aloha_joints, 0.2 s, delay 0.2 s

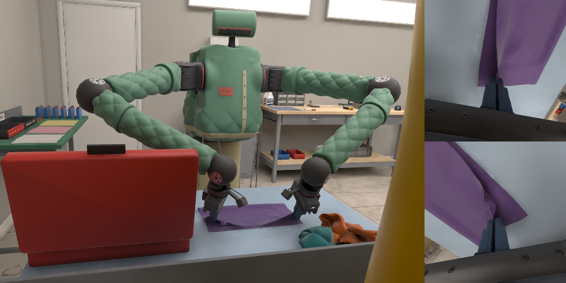R joints 84 44 -107 99 100 -82 -4, 692 -214 24, -38 0 -92, 78 -54 -32, 3. L joints 90 27 -117 92 112 -76 -34, 710 76 23, -43 1 -90, -90 1 43, 2. Torso joints 753. Base. Camera 1623 -450 504, -95 23 -22, 22 97 4
[1.576, 0.475, -2.048, 1.606, 1.954, -1.319, -0.594, 0.02, 1.458, 0.759, -1.872, 1.734, 1.747, -1.426, -0.065, 0.02, 0.753, 0.000, 0.000, 0.000]

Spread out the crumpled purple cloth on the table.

[1.577, 0.479, -2.048, 1.609, 1.954, -1.321, -0.595, 0.00, 1.457, 0.752, -1.868, 1.718, 1.749, -1.430, -0.071, 0.01, 0.753, 0.000, 0.000, 0.000]
